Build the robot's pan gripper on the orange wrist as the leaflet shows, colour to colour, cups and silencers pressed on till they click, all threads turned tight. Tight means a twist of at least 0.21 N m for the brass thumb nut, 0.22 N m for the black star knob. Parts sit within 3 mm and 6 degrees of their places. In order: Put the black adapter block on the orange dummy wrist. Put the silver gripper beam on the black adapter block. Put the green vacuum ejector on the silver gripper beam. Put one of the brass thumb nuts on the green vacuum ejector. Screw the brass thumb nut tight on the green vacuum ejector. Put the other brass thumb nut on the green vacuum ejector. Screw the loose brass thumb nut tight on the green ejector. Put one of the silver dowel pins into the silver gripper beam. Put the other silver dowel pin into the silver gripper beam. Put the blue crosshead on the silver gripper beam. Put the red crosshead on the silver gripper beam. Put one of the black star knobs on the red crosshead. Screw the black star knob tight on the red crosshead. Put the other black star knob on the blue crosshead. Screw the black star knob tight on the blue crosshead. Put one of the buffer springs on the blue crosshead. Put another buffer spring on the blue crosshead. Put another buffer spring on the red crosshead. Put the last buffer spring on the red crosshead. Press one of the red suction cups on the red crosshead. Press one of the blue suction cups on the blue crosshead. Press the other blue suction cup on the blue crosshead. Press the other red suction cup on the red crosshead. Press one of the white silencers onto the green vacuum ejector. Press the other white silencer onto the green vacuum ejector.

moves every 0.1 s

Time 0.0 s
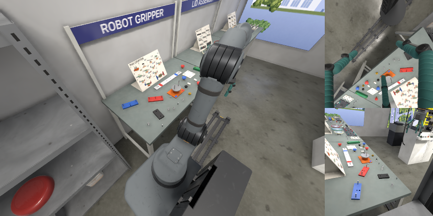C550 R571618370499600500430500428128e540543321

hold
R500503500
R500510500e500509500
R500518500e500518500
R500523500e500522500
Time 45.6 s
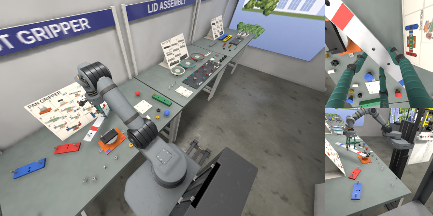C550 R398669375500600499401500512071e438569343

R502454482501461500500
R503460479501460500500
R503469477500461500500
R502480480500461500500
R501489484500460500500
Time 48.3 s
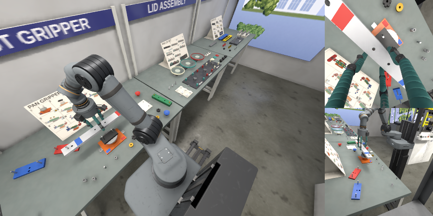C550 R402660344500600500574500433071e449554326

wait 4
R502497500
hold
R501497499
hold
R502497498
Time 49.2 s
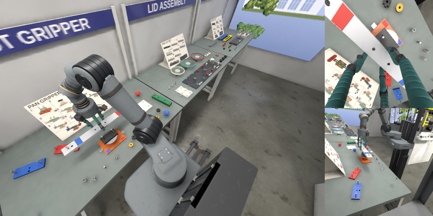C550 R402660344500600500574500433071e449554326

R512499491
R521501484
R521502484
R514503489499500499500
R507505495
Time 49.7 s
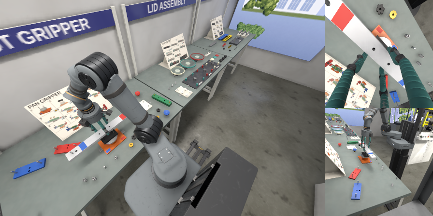C550 R410663338500600500574500433071e453551324

R502505499
R501504499
R501503499
hold
hold
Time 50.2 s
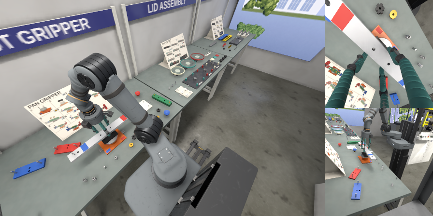C550 R411666338500600500574500433071e452552324

hold
R500507499
R500518499
R501522500
R500518500
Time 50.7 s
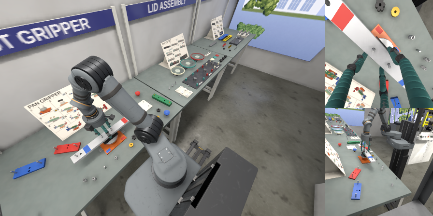C550 R411674338500600500574500433071e448555325

R501512499
R501507499
R501502499
R501499500500500500500
hold
hold
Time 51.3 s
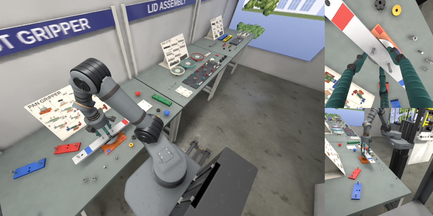C550 R410677338500600499574499433071e445557327

R500502500500500500511
hold
hold
hold
hold
hold
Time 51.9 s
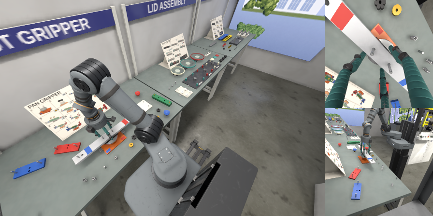C550 R410678338500600499574499433082e444557327

R502486501
R505473504500501500494
R516471516500507500500
R527478529500513500500
R534485537500516500500
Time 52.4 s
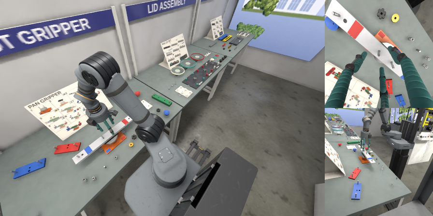C550 R417667345499600500567500426076e455552328

R536488539500516499500
R536490538500516499500
R536492538500517499500
R537496539500517499500
R537500539501516500500
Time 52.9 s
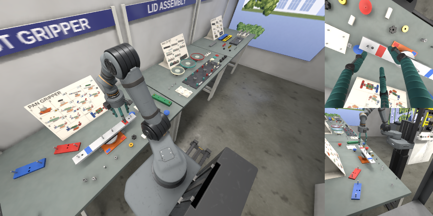C550 R436662365500600499541499409076e470550337

R537506539501516500500
R537510538500516499500
R536512538500516499500
R535513538501516500500
R536512538501516500500
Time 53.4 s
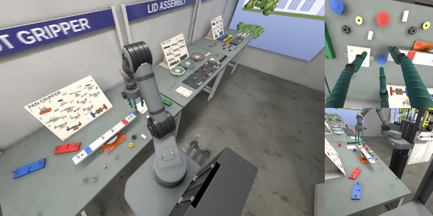C550 R456667386500600499511499401076e480553351

R537512538501516500500
R536512538501516500500
R535512538501516499500
R535512537501516499500
R536513537501517500500
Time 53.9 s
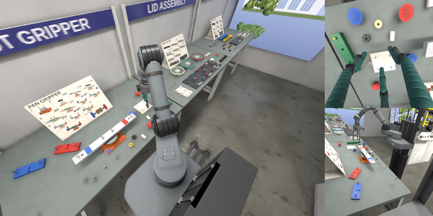C550 R476674407500600499480499402076e489562366

R536512537501516500500
R536512538502516500500
R535512537502516500500
R532511534501514500500
R527509529501512499500
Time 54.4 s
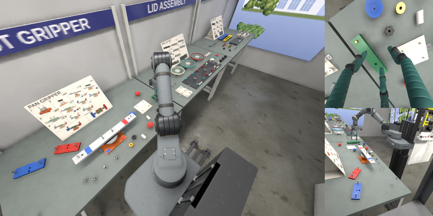C550 R493680425500600499454499411076e501575379

R521507523501509499500
R513505515501506500500
R509503510502504500500
R504501505
R501500501501501500500
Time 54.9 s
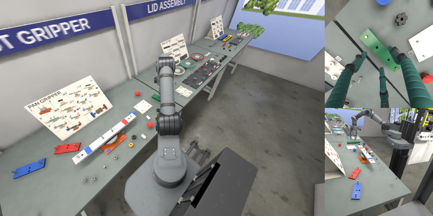C550 R502683435500600500443500418076e505582383

hold
hold
hold
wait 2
R499500501
hold
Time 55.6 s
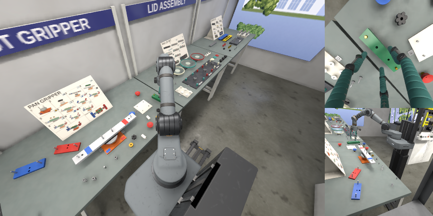C550 R502683435500600501442500418076e505581383

hold
hold
R496509503
R493517506499501500500
R494520506
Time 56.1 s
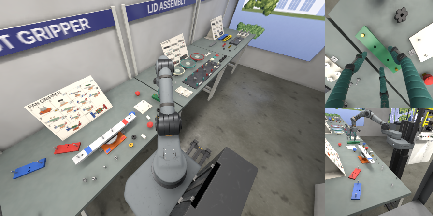C550 R500687436500600500442500419076e504585385

R497518503
R499516500
R500514500
R500509501
hold
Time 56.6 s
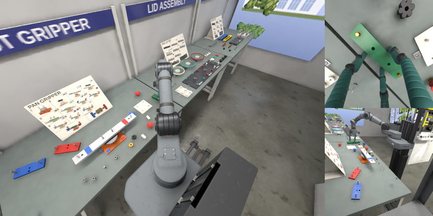C550 R500695437500600499442500419076e503591387

hold
R500499499501500500476
hold
R500500500
hold
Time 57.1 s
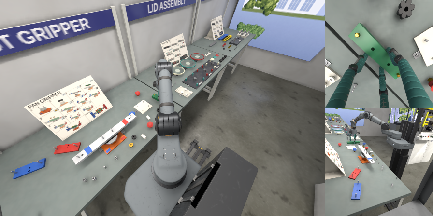C550 R499695437500600500442500419064e503590387

hold
hold
hold
hold
hold
hold
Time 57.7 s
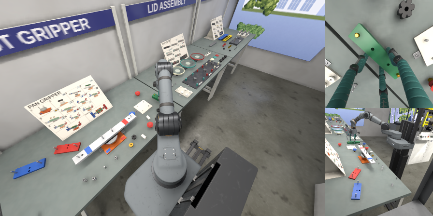C550 R499695437500600500441500419063e503590387

R497489498500498500500
R493478495500494500500
R483471488500483500500
R474469480500472500500
R469470476499466499500
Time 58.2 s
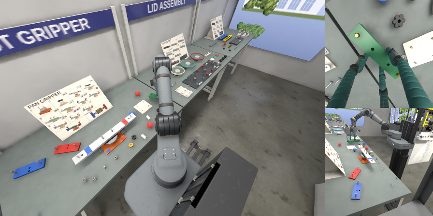C550 R493684432500600501463501407063e500580382

R466471474499464499500
R466473474499464500500
R466472474499464500500
R466472473498464500500
R467473474498465500500
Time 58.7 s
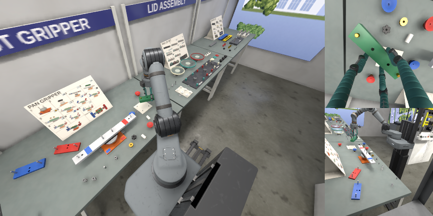C550 R475670418500600501531501405063e490565369

R468474476499466500500
R471476478500469500500
R478481483499477500500
R486487489499485500500
R493494495500493500500
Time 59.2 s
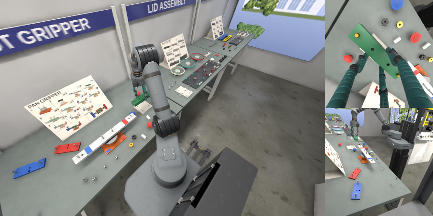C550 R461659408500600500573500432063e485559361

R498498498500498500500
hold
hold
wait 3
R501499500
hold
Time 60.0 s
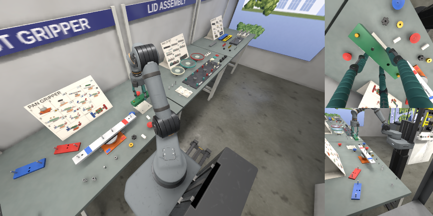C550 R461659407500600500574500433063e485559360

hold
hold
B500503500
B500510500
B499521500
B499532500
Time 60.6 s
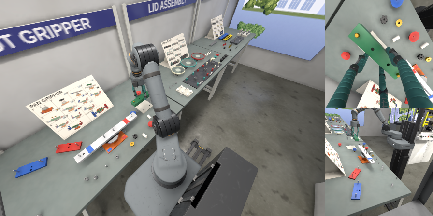C551 R461659407499600500574500433063e484559359

B499542500
R498498498 B498550501
B497557501
B497561500
B498564500
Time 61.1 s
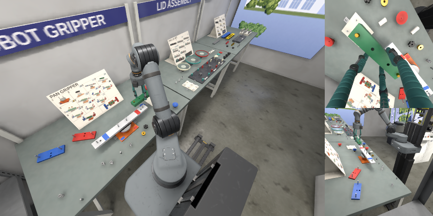C550 R461659407500600500574500433063e485559360

B498566500
B497565501
B497562501
B498558500
B499552500
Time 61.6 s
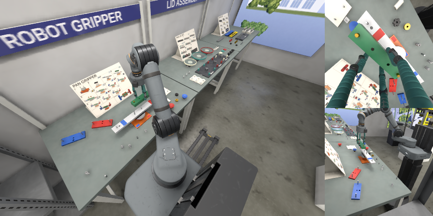C550 R461659408500600500574500433063e485559360

B499545500
B498535500
B498524500
B500514500
hold
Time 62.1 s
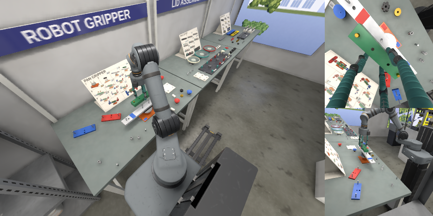C550 R461658408500600501574501433063e485559361

hold
hold
hold
hold
hold
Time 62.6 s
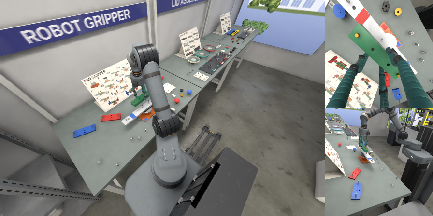C550 R461659407500600500574500433063e485559360

hold
hold
R496498494
R491498488
R491498488
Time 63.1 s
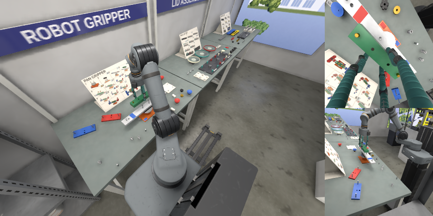C550 R459659405500600500574500433063e484558358

R494498492
hold
R500499499
hold
hold
hold
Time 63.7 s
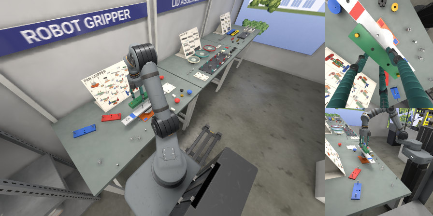C550 R458659403500600500574500433063e483557357

hold
hold
R512500497
R523502494
R522504494
R513506496
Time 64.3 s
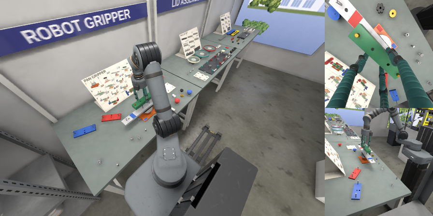C550 R464660401500600501574501433063e488555356

R504506498499500500500
R500506499
R500505500
R500504499
R500502499
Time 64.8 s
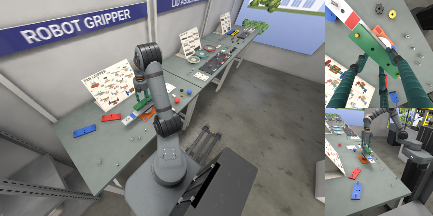C550 R466664401499600500574500433063e488556357

hold
hold
hold
R500506500
R500513500
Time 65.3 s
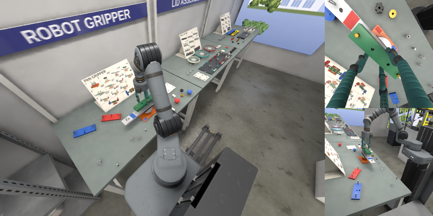C550 R466666401499600500574500433063e487557358

R500514499
R500511499
R500508499
R500506500
R500503500
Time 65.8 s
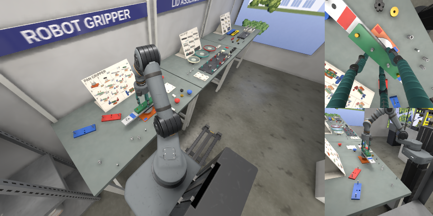C550 R466672401500600500574500433063e486560361

hold
hold
R500501500500500500511
hold
hold
hold
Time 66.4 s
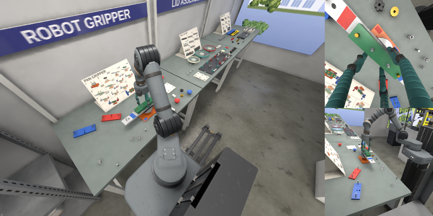C550 R466672401500600500574500433074e486560361

hold
hold
R500485500
R503472499500501500468
R515469495500504500500
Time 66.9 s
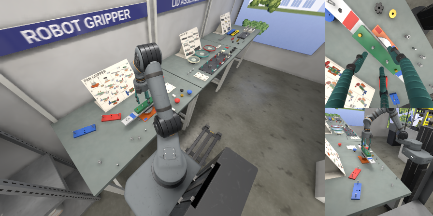C550 R467665400499600500573501432071e488557358

R528474491500507500500
R540489488500511500500
R545507486499512500500
R543523487499511499500
R538533489499510499500
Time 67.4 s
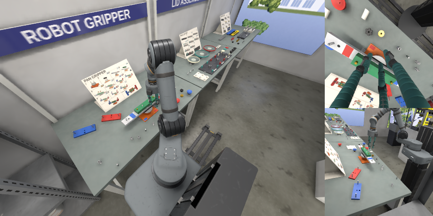C550 R488666394500600500558501419042e500551353

R531537490499508500500
R528535491500507500500
R524530493500506499500
R519523495500505499500
R512516496500504500500
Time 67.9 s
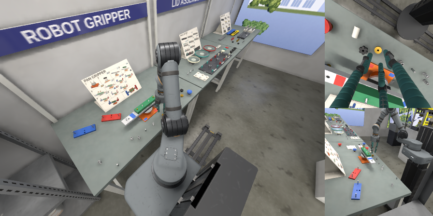C550 R501683390500600500548500412042e506557362

R508510497
R504505498
hold
hold
hold
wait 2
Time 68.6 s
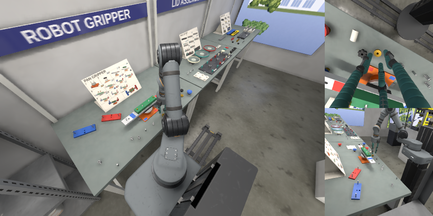C550 R503685389500600500547500412042e508558363

hold
R500500501
hold
R500500501
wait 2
R500509501
R500518502500501500500
